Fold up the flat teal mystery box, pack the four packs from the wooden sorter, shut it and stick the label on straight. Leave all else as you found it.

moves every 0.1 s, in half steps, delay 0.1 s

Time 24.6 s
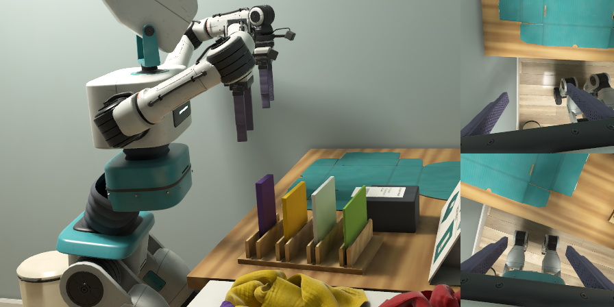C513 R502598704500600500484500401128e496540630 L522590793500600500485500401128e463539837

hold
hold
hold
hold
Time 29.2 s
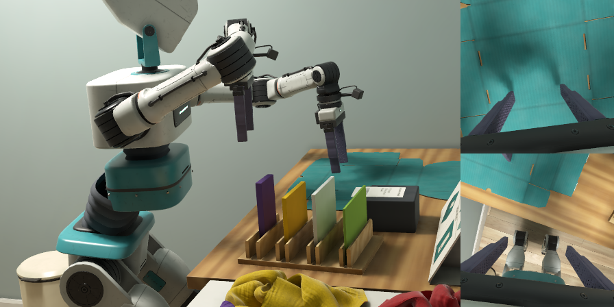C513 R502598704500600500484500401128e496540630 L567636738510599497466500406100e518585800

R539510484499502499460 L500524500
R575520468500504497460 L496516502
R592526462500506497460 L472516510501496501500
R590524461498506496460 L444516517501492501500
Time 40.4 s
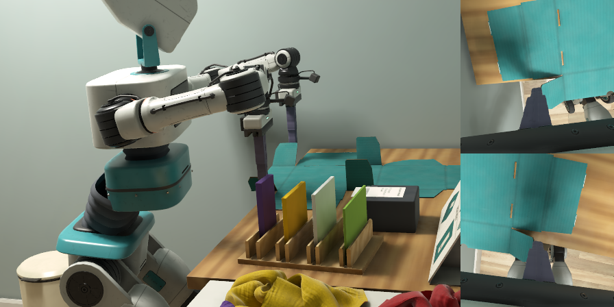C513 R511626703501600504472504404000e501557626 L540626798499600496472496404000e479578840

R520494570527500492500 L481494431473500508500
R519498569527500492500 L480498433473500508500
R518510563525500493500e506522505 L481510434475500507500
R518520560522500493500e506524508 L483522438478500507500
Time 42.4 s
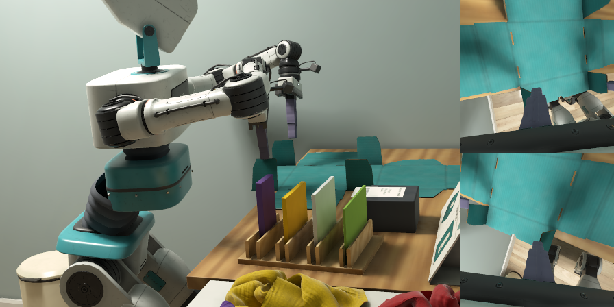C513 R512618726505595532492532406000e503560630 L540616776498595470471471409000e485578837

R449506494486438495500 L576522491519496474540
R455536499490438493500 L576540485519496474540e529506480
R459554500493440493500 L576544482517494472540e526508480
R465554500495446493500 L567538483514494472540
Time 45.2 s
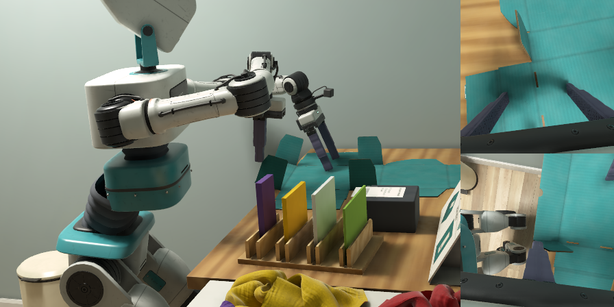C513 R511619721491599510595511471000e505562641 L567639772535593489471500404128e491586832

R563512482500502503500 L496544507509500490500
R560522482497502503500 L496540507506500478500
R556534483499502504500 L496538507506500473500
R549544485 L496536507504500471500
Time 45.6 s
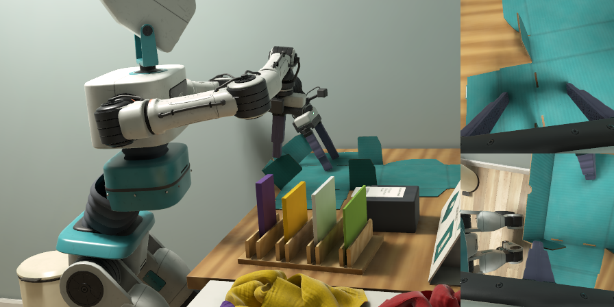C513 R523617718488599512595515471000e505563641 L567639773545588486471500404128e485585836

R535548489499500504500 L496536507503500470500
R522550493 L496534507504500471500
R508546497 L496532507506500476500
L496532507505500480500
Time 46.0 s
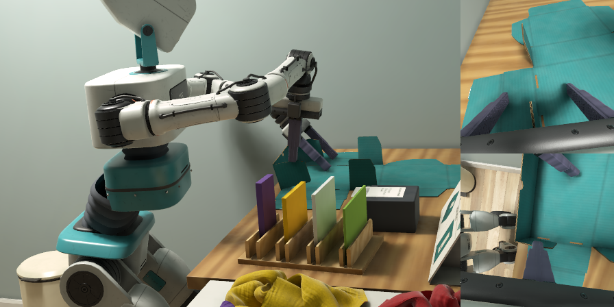C513 R533620715488599513594515471000e506566642 L566638773567572480471500404128e473581842

L498532509508500485500
L496532510510500492500
hold
R492530500 L499532507510500495500
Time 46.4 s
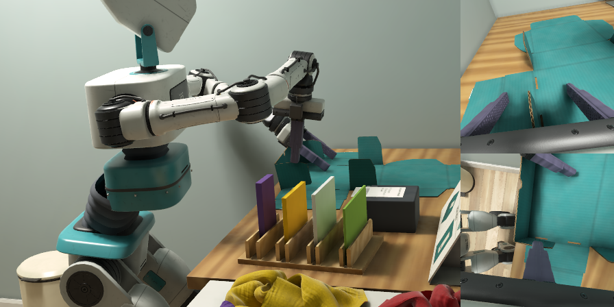C513 R534621715488599513594515471000e506566642 L566638772575563478471501404128e469579844

R501498496496498496500e497486494 L499532507
R518464489496498483500e494462489
R556460481502500474500
R584480476507498471500
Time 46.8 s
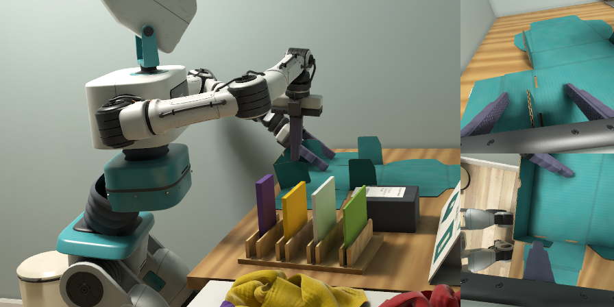C513 R535617714494599511595508472000e505562640 L565638772575563477471500404128e468579844

R599496471510496468500
R602500471510496468500
R601500473510496468500e493506464
R601500473511496467500e493508464
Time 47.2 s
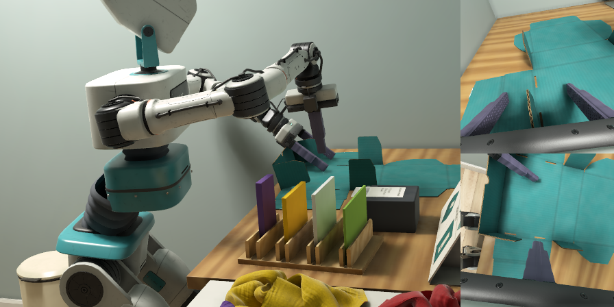C513 R554614707517597517596488474000e504562633 L565638772575562477470501405128e468579844

R601500470511496467500e491514462
R601502470510498468500
R598508473510498471500
R590522479509498476500
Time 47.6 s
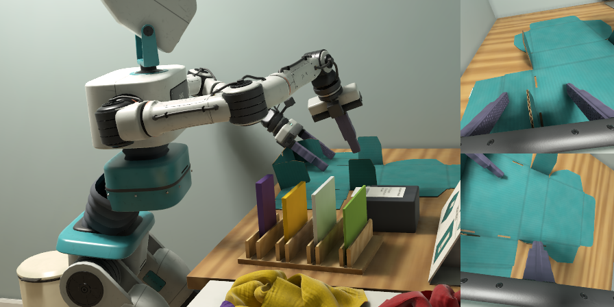C513 R576613700540588525591467474000e502565626 L565638772575562477470501405128e468579844

R558556493504502496500
R526580507498504514500
R509560511498504514500
R503524506
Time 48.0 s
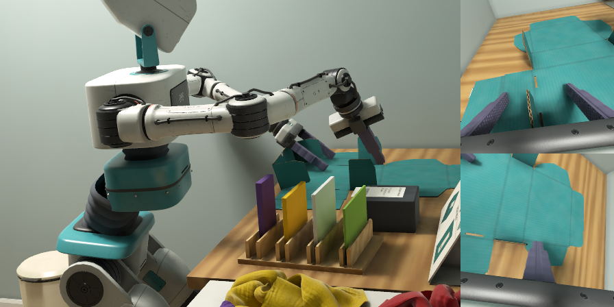C513 R589623698543586527589464473000e504572630 L565638772575562477470501405128e468579844

hold
hold
hold
hold
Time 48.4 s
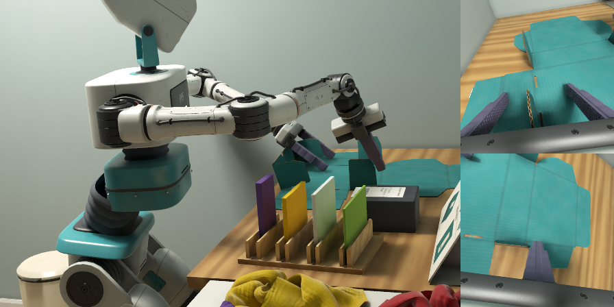C513 R589626698542587527590465472000e504573632 L565638772575562477470501404128e468579844

R504504501
R507506501
hold
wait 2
R504506504499496501500
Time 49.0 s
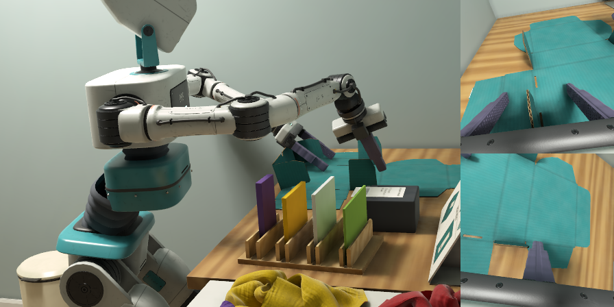C513 R589626698542587527590466472000e504573632 L565638772575562477470501404128e468579844

R503506506499492501500
R495504506
R487502505
R482496505494502500500
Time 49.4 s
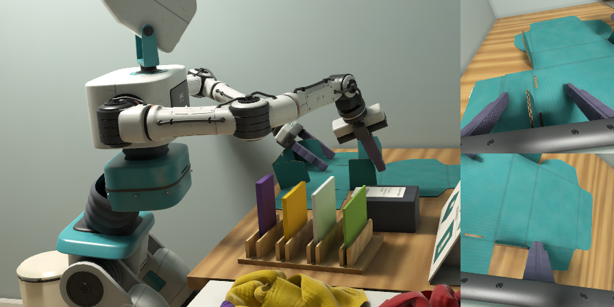C513 R589626699540587528591466475000e505574632 L565638772575562477470501404128e468579844

R478488507490504502500
R469482510486504503500e500468508
R462480512485504505500e502462515
R455480513482506505500
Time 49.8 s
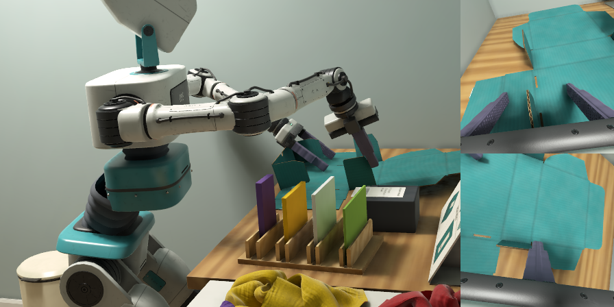C513 R584623700541589521590464475000e504569632 L565638772575562477470501405128e468579844

R447484517479508505500
R443488518479508505500
R441498517480508507500
R444506517487504505500
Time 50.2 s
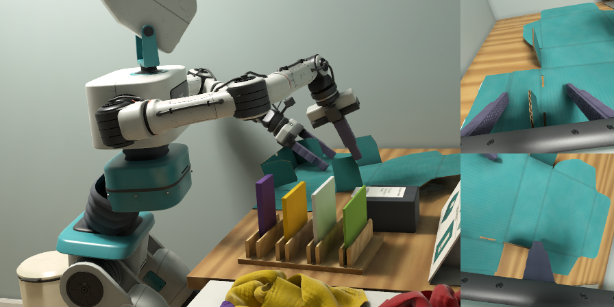C513 R573618703540591505589462476000e505562637 L565638773575561477470502405128e468579844

R446514518493502502500
R448522518
R451528518e498498493
R461532516501498501500e500502494
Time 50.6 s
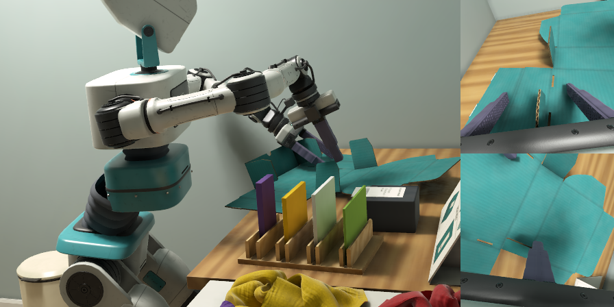C513 R561620705540592498589461476000e505561638 L566638773576561476469501405128e468579844

R471528514
R483520509 L501526501504492504500
L504518498499490504460
L506514497501492501460
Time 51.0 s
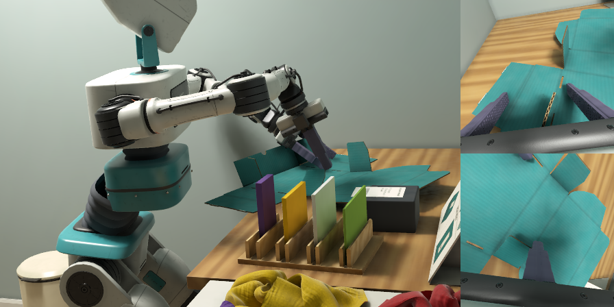C513 R555625707541591498588460476000e505561637 L565638773575562477471500404128e468579844

L503514497501496501460
R497502506501500501500 L501514499500498500460
L500514500500498500460
L500514500501498501460
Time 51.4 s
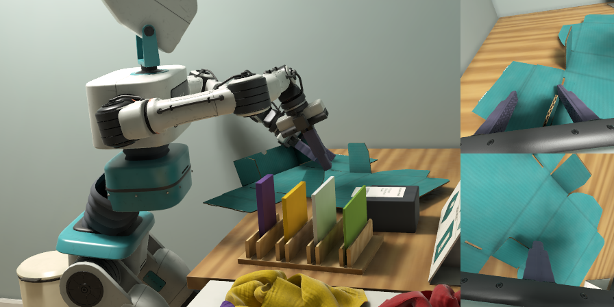C513 R555625707540591498589460476000e505561637 L566638772575562478473500404088e469580844

L501514499501498501460
L501514501500496500460
L503514503501496499460
L501514501500498500460
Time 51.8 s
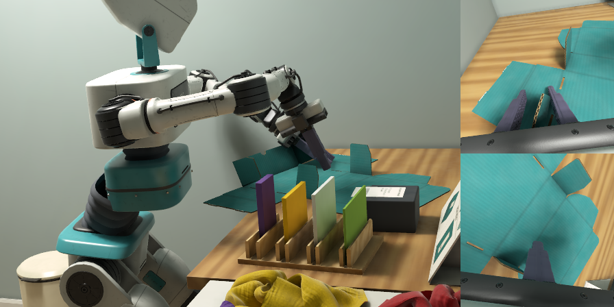C513 R555625708540592498589461476000e505561638 L566638772575562479473500404048e469580844

L503514503500498500462
hold
R500496497501502501500
R488466486505508507500
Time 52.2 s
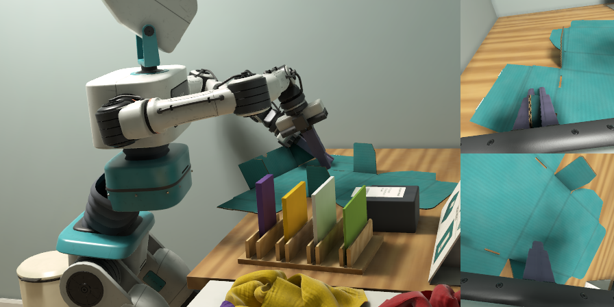C513 R555625708540592498589461476000e505561638 L566638772575562477472498404011e469579844

R476438470508516512500
R468452449511536515500
R467482432511554515500
R467498426511562515500
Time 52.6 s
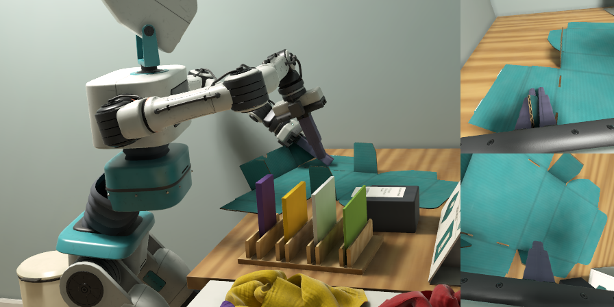C513 R550616701533594498587469461000e503558632 L566638771574562474471495404007e468579844

R467500426511566515500e484496453
R467498426511566515500
R466498428511564515500
R466502431511564515500
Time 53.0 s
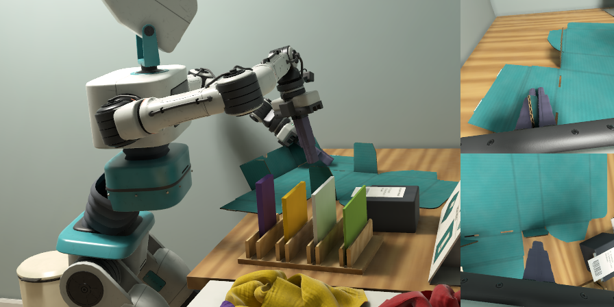C513 R542615685521598494559483421000e499558620 L566638771574562474471494404006e468579844

R470508435509564514500
R478530447509564514500
R484556461510566512500e483524465
R490578472509566511500e486532471
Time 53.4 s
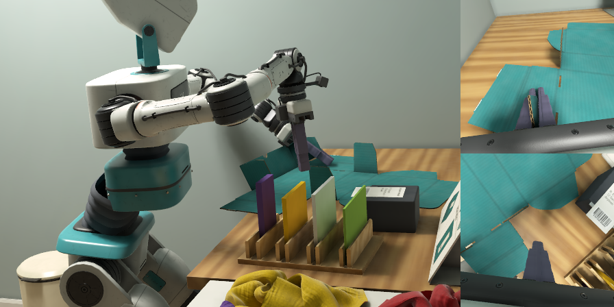C513 R535617671508600496516495401000e494561609 L566638771574562474471494404006e468579844

R493584480508560510500
R498556490505536507500
R500518497501512501500
R501500501
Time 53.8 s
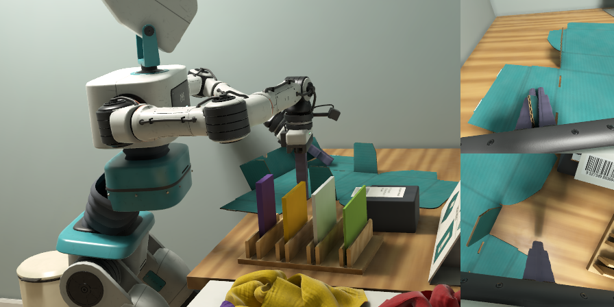C513 R534633666499600500475500403000e492568605 L566638771574562474471494404006e468579844

hold
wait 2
R500500500
R500498500
hold
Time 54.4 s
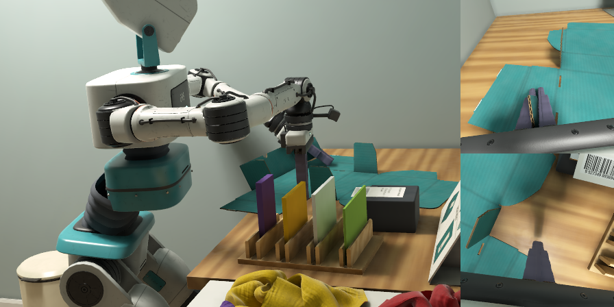C513 R533633667500600500474500403000e491568604 L566638771574562474471494404006e468579844

hold
hold
L503510508514494497540
L502504507514494497540
L503500506514494497540
